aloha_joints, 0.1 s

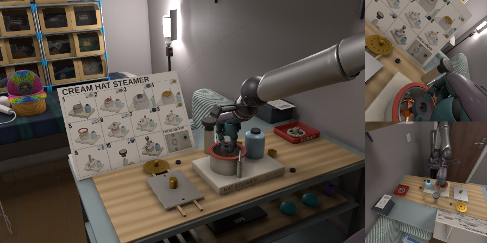R joints -52 16 -38 106 -17 28 35, 541 120 114, 2 -8 -100, 100 -9 3, 18, tips 15 25 124, 15 71 125, 6 45 62, -11 42 56, -22 42 51. Torso joints 592. Base. Camera -161 690 586, 79 -47 -40, -52 -85 -2
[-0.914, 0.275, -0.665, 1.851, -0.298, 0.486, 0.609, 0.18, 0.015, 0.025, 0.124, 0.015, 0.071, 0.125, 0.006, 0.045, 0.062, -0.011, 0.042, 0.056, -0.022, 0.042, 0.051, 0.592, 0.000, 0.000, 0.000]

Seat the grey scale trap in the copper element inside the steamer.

[-0.926, 0.284, -0.674, 1.867, -0.310, 0.461, 0.631, 0.02, 0.016, 0.036, 0.122, 0.017, 0.060, 0.123, 0.006, 0.045, 0.063, -0.011, 0.043, 0.056, -0.022, 0.041, 0.051, 0.592, 0.000, 0.000, 0.000]
